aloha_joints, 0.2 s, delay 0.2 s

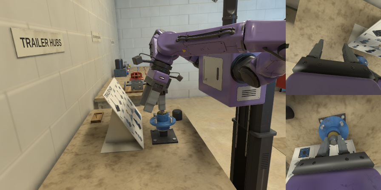R joints 122 9 68 102 96 83 -118, 397 45 162, -1 0 -100, 9 100 0, 29. L joints 150 63 43 121 70 85 30, 501 277 253, 42 3 -91, 7 -100 0, 63. Torso joints 765. Base. Camera 578 896 461, -11 -96 -26, -99 13 -7
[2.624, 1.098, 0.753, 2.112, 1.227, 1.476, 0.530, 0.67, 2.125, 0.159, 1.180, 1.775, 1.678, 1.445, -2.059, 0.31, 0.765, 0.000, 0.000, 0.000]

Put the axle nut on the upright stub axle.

[2.622, 1.096, 0.753, 2.109, 1.229, 1.475, 0.528, 0.67, 2.133, 0.146, 1.149, 1.774, 1.704, 1.401, -1.486, 0.19, 0.764, 0.000, 0.000, 0.000]
